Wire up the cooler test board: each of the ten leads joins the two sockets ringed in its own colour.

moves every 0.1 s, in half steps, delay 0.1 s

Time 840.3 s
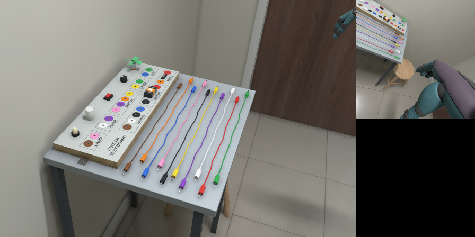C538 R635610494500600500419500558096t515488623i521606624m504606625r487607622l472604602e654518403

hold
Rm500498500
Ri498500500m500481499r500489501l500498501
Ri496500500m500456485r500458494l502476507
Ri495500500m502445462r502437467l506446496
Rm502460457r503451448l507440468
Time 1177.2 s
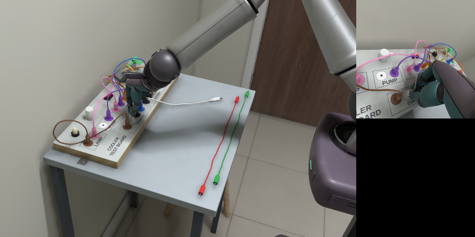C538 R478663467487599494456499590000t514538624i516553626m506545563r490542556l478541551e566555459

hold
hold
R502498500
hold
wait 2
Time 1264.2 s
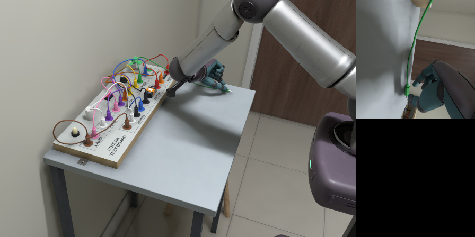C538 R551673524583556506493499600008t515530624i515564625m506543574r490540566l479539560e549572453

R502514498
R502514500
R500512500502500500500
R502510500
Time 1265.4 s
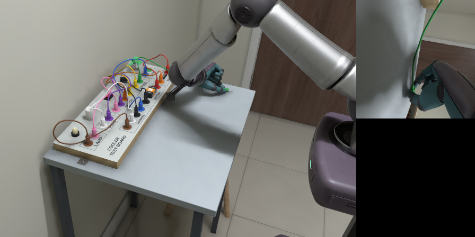C538 R551676524583556507493498600000t515536623i516559624m506544571r490540563l479540557e548575453

Rt500502500i500498500m500500497r500500497l500500498
Rt500503499i500496499m500500497r500500497l500500498
Rt501506498i501494498m500500497l500500498
Rt501507498m500500497r500501497l500501498
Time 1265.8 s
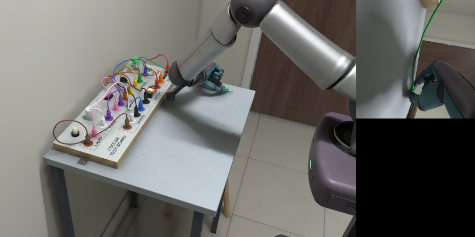C538 R551676523583556507493498600001t515535623i516559624m507544567r491540559l479540554e548575453

Rt501503499i501497499m500500497l500501498
Rt501505499i501495499m500501498
Rt501506498i501494498m500501498r499501499l500501499
Rt501508498i501492498
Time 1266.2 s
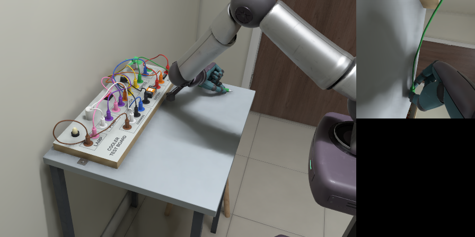C538 R551676523583556507493498600001t515535623i516559624m507544564r491541557l479541552e548575453

R502496500t501509497i501491497r499501499
R502482500t501510497i501490497r500502499
R502462500t501509497i501491497
R500436500t501506499i501495499
R496414501500500502500t500503499i500498499
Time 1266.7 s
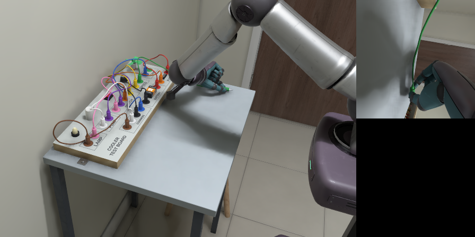C538 R551674524583556507493498600001t515536623i516558624m507545563r490543556l478542551e549573452

R487392506499502510500m500500501r500499501l500500501
R474380512498504524500t501504499i501496499l500499501
R455378520498504544500m500500502r500499501
R438390525497506560500e581416502
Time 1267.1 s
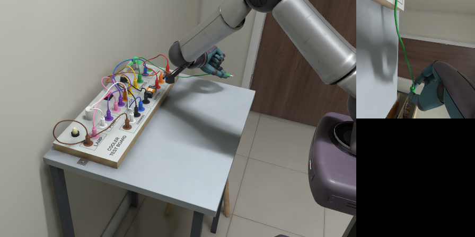C538 R549659524580560506494498600002t515535623i516559624m507545564r490542557l478542552e555562449

R427410530495506572500
R420430535496506578500
R416446536498506581500t500505499r500500501
R414458536498506581500
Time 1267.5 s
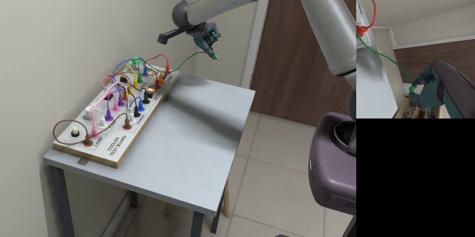C538 R537645529553584502498499600002t515535624i516559625m507545565r490542557l478541552e567550450

R412468535500506581500t501507498i501494498r500501500
R412478535500506583500t501508498i500493498m500500499
R410488535502506583500t502509497i501491497m500500498r499501498l501501499
R410494535502506583500t501510497i501490497
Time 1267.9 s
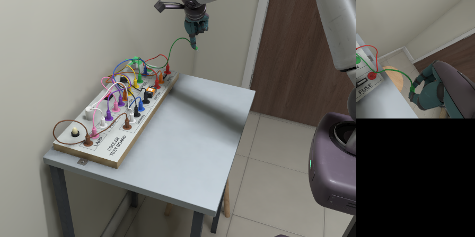C538 R521640534511599500501500600001t515536624i516559625m507545565r490543558l478541552e574546453

R410504535502506581500t502512496i502489496l500501499
R412514533503506577500
R417530530504506569500t502513496i502488496
R427544526504504555500
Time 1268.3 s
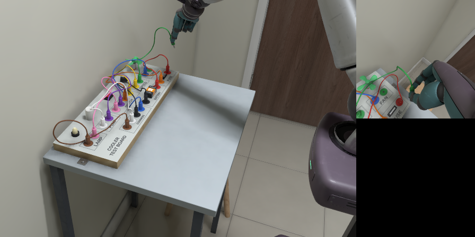C538 R504639540467594501505500600000t515536624i516558625m507545563r489543556l478542551e576547456

R449554517503502535500
R470554510
R490538502t502511496i502489496
Rt501507498i501493498
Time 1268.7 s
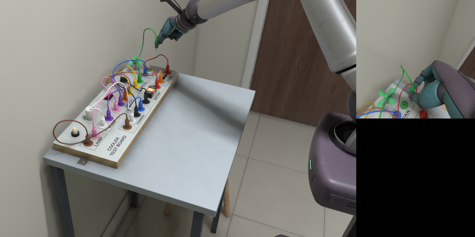C538 R493646544445583503506500600000t515536624i516558625m507545563r489543556l478542551e568554459

Rt501504499i501496499
Rm500500501r500500501l501499501
R502500500
Rt500506498i500495498m500500502
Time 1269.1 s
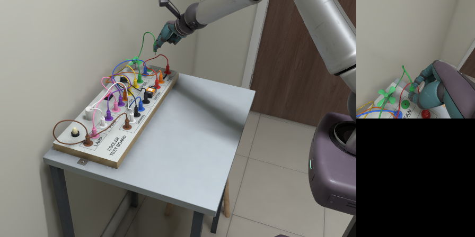C538 R492649544444583503506500600001t515536624i516558625m507545563r489543556l478542551e566555459

R493500495506500503500
R482500485514500504500
R475512478519500505500
R475528478521500505500
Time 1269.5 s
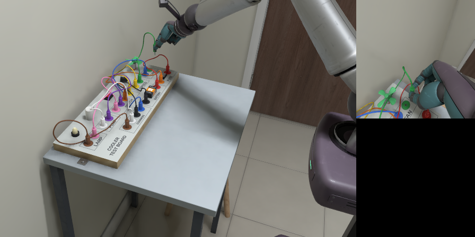C538 R491649544444582505507498600001t514536624i516559625m507545565r490543557l478541552e564556456

R484544485518500505500t501506499i501494499r500499501l500500501
R493554493512500504500
R498556498
R502552500e458558482
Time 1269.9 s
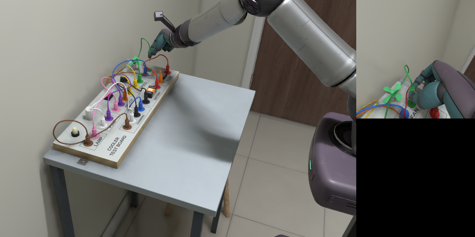C538 R488654541442580513506489599001t514536624i516559625m507545565r490542558l478541552e549566443

R502538500l501500500e471544490
Re483526493
hold
R502502498
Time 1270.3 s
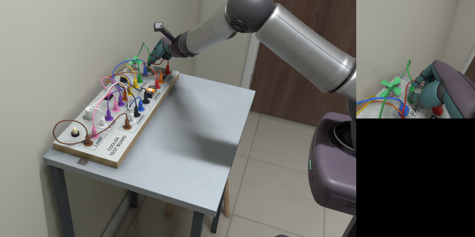C538 R488662541441580514507487599001t514536624i516558625m507545565r490542558l478541553e544573441

Rt501508498i501492498
Rt501509497i501491497m500500499r500501499l500500499
Rt502513496i502487496
R502500500498500500500t502514495i502486495m500500498r500501498
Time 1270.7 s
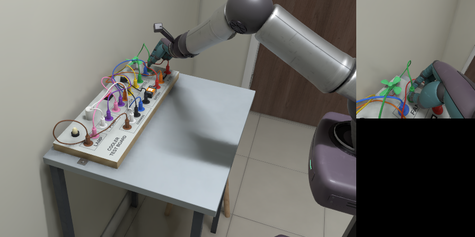C538 R488663541442580514507487599000t514536624i516558625m507545565r490542558l479541552e544573441

Rt501509497i501491497l500501499
R502502500t501508498i501493498
R502504500
R502508498l500500501
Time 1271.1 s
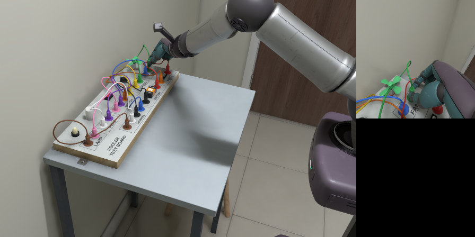C538 R488663541442580513507488599000t514536624i516558626m507545563r490543556l478542551e545573442

R502508500t501509497i501492497
R502510498t502510497i502490497
R502512500t502512496i502489496
R502514498t502514496i502487496
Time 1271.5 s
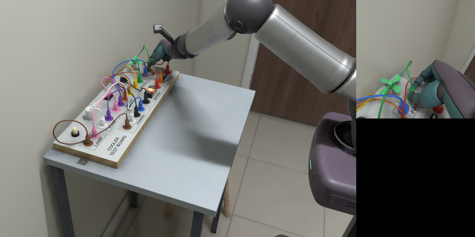C538 R488664541442580514507488599000t515536624i516557626m507545563r490543556l478542551e544574442

R502516500t501515495i502485495
Rt502517494i503484494
R502498500t501518494i503482493
hold
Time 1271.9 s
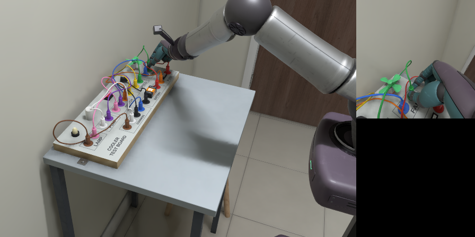C538 R488665541442580514507488599000t516537624i516557626m507545563r490543556l478542551e543575442

Rl500499500
hold
hold
hold
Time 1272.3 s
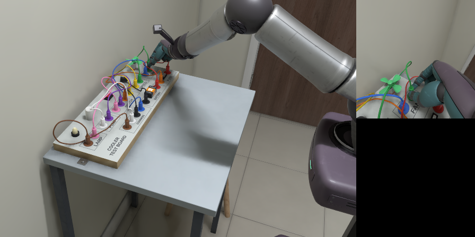C538 R488664541442580513507488599000t515538625i516557626m507545563r490543556l478541551e544574442

R504500501500500500500
R506500501
R506502501
R506506501
R504508501
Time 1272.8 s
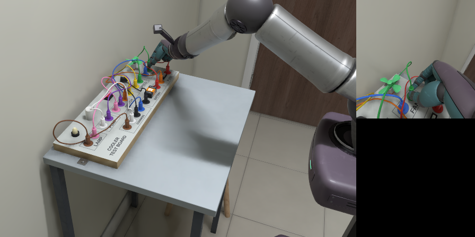C538 R488664541442581513507488599000t515538625i516557626m507545563r490543556l478541551e544573442

R504512501
R502514500
hold
R502512500
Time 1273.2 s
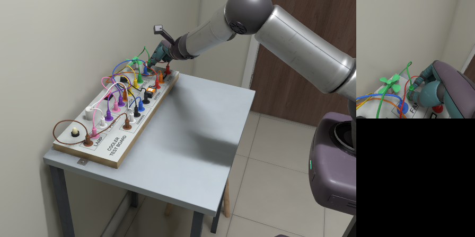C538 R488665541442580514507488599000t516538625i516557626m507545563r490543556l478541550e544574442

hold
hold
R502506500t501518493l500501501
R502504500t501513495i503486495m500500502r500499502l501500501
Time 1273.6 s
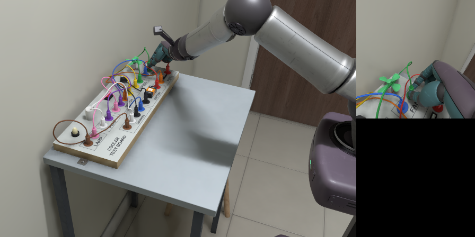C538 R488665541442581514507488599000t516538625i516557626m507545563r490543556l478541550e544575442

R502502500t500503498i501496498m499499507r500498504l501498505
R502502500498500498500t499495500i499504500m499499506r500498508l501498508
R498496502494500483500t499494500i499505500m500500508r500499505l500499506
R493490505489502468500t499494500i499505500m500500505l499499505
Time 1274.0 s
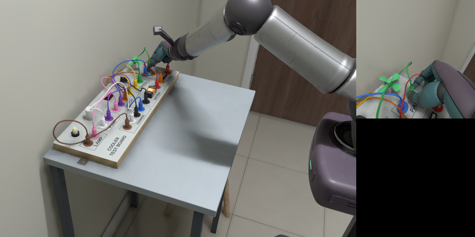C538 R488665541443581514507488599000t516536624i516559625m506543569r490541560l480540554e544574442

R491482509484502455500t500497500m500499503r500500502l499499504
R489474508483502449500i500501500m500500502l499500504
R489468506484502445500r500500502l500500504
R489470504484502447500r500500502l500500501
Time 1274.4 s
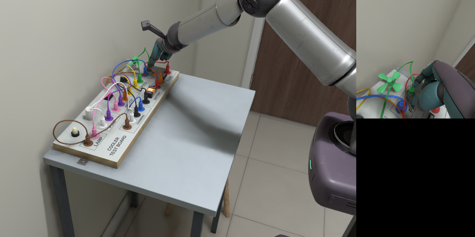C538 R487665542462592508507494600007t515531624i515563625m506543574r490541564l478539559e553568454

R494480501485502461500
hold
hold
R502498498500500498500
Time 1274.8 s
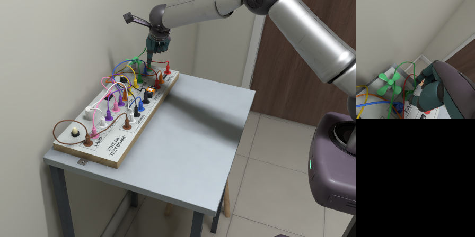C538 R486661542485599501507500600008t515531624i516563626m507544574r490541566l478539560e555571461

hold
hold
Rt500505500i500495500
R502498498
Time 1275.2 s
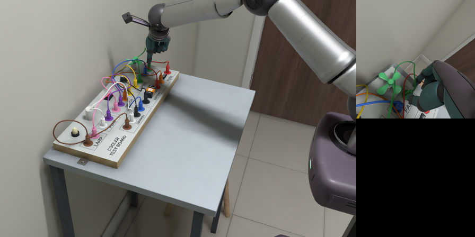C538 R487661542486599501507500600008t515531624i516563626m507544574r490541566l478539560e555571461

Rt500505500i501494500
Rt500505500i501494500
Rt500504500i501494500
Rt500505500i501494500
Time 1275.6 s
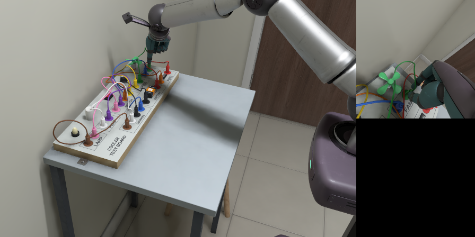C538 R487661542486599501507500600000t515536625i516556626m506544574r490541566l478539560e555571461

Rt500503499
Rt500509497i501490496m500500498r500500498l501501498
Rt501515495i502486495m500500497r500500497l501500497
Ri502486495m500500497r500500497l501500497
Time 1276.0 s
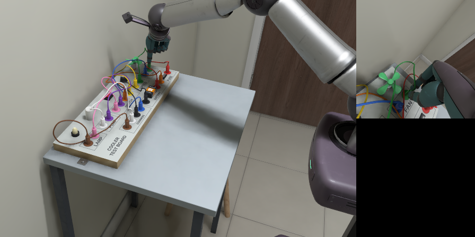C538 R487661542486599501507500600000t515537625i517552626m506544574r490541566l479539560e555571461

R502504498t501517495m500500497r500500497l501500497
R502510498i502487495m500500497r500500497
R502514498m500500497r500500497l500500498
Rm500500497r500500497l500500498
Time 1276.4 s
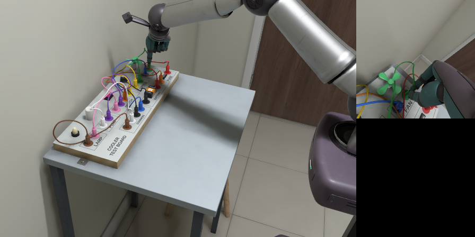C538 R487661542486599501507500600000t515537625i517551626m507544570r490540562l479539556e555571461

Rt501518495i502486495m500500497l500500498
Rm500500497r500501497l500501498
hold
Rt502519494m500500497l500501498
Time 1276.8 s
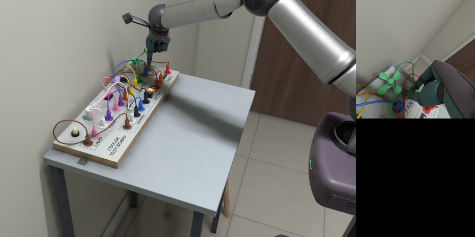C538 R486661542486599501507500600000t514536626i517550625m507544566r490541559l479540553e555571461

Rm500501498r499501498
R502510500
R502512502
R502518502m500501499r500501499l500501499
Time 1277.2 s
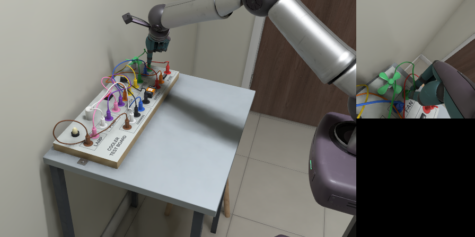C538 R486661542486599501507500600000t514537626i517551625m507545563r490542556l478541551e555571461

R504526501
R504532499
R504538499
R504542499
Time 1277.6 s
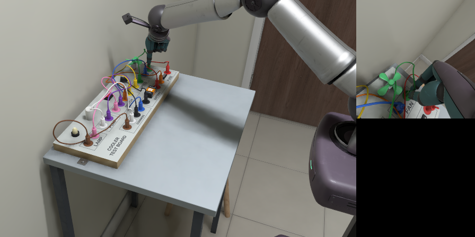C538 R486662542485599502507499600000t514536626i517551625m507546562r490543556l478542551e554572462

R502538498
hold
R502536498
R504522499
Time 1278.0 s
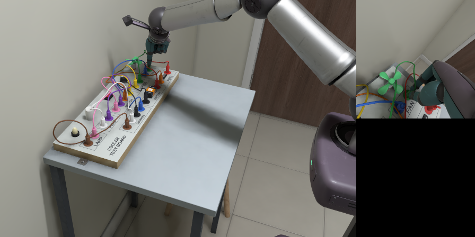C538 R486663542485599502507499600000t513537626i517551625m507546562r490543555l478542551e554573462

R504508499
R504504499
hold
hold
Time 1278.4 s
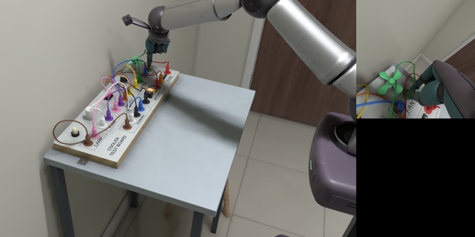C538 R486663542486599501507500600000t513537626i517551626m507546562r490543555l478542551e554572462

hold
R502498500
R502498500500500500500
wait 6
Rt503517495i502487495r500501500
Rt502500500i500504501m500499503r500499502l500499501
Rt501471502i497535503m500498507r500498506l501498506
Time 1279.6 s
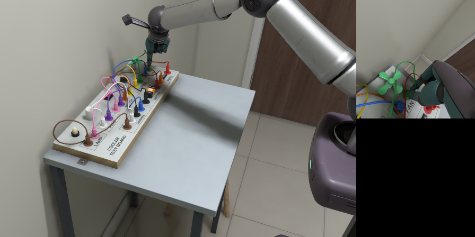C538 R486663542486599501507500600000t513537626i517551626m507546562r490543555l478542551e554572461

Rt502453498i497550499m500498511r500497507l501497506
Rt501456496i499545496m500498506r500499507l501499506
Rt502469493i501524495m500499503l500500504
R501498496t502484495m500501502r500500502
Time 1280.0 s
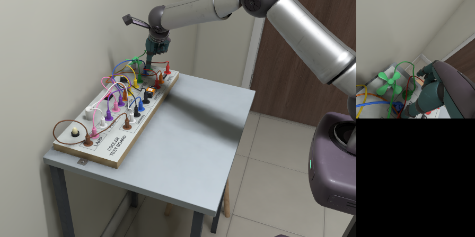C538 R487663542486599501507500600064t515493624i514601625m507543572r490540564l479539558e554572462

Rt500497499r500500502
Rt500503501
hold
hold
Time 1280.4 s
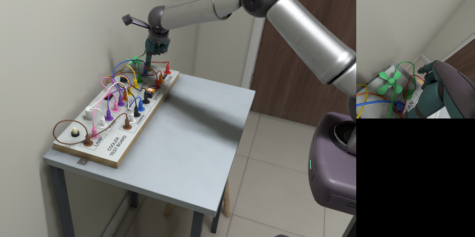C538 R486663542486599501507500600073t515486622i515606624m507544574r490540566l478539559e554572461

hold
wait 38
R502496498
R502486498
R505470495
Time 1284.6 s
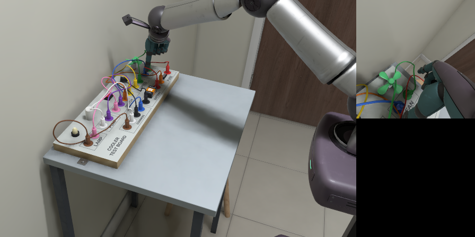C538 R486663542486599501507500600072t515487623i515606624m507544574r490540566l478539559e554572461

R512444488
R520420475500502502500
R536400451501508506500
R551392427501514510500
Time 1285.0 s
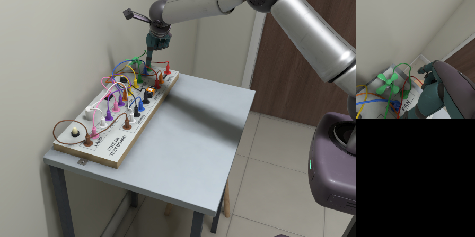C538 R488656541486599501507500600072t515487623i515606624m507544574r490540566l478539559e557567459

R571396401502520516500
R586406383503526521500
R600424373505528523500e582394381
R606442372505528521500e590408386
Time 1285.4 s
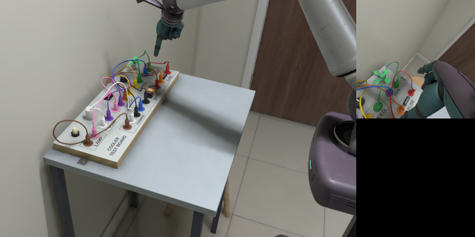C538 R497639527478597504517500599072t515487623i515606624m507544574r490540566l478539559e566548445

R606460386504524517500
R597474405502518510500
R585486430501510506500
R570494452
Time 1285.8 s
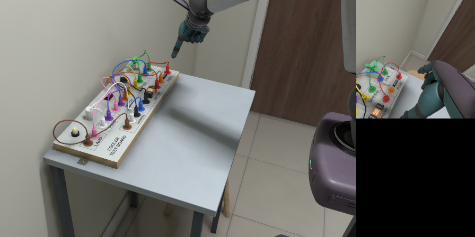C538 R513631508468594510530500595072t515487623i515606624m507544574r490540566l478539559e580535428

R547498473
hold
hold
hold
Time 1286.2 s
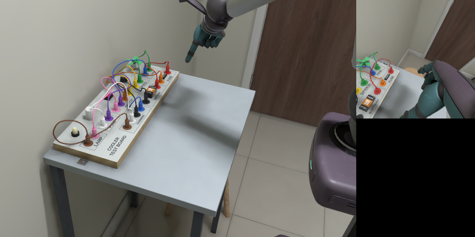C538 R522630502467594511532500595072t515487623i515606624m507544574r490540566l478539559e588531424

hold
hold
hold
hold
